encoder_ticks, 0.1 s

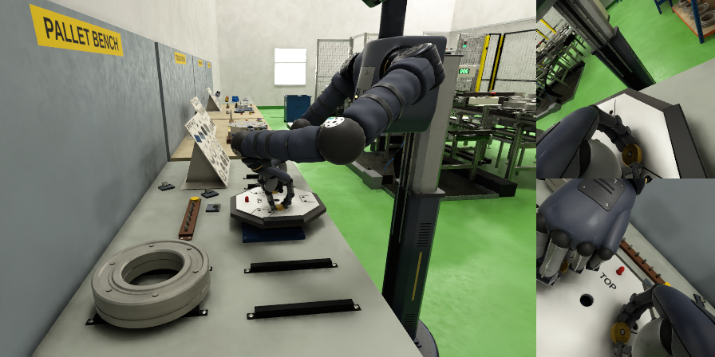R joints 36 22 -73 119 8 -88 63, 408 11 78, 0 1 -100, 96 26 0, 23, tips 11 28 123, 24 65 125, 6 66 125, -10 43 56, -22 42 51. L joints 60 38 -80 92 102 -91 -107, 403 150 78, 1 -1 -100, 93 38 0, 22, tips 18 -26 124, 24 -64 125, 6 -63 125, -10 -42 56, -22 -42 51. Torso joints 810. Base. Camera 496 1029 463, -6 -94 -32, -100 7 0
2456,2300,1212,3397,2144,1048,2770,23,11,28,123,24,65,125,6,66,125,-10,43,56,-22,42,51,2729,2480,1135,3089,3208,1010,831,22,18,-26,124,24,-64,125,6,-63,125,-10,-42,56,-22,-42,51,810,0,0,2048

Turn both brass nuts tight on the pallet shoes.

2412,2199,1234,3346,2026,861,2930,7,19,42,120,22,59,123,6,60,123,-10,42,56,-21,42,51,2773,2410,1075,3058,3169,900,649,7,14,-40,120,23,-55,123,6,-57,122,-11,-42,56,-21,-41,51,811,0,0,2048
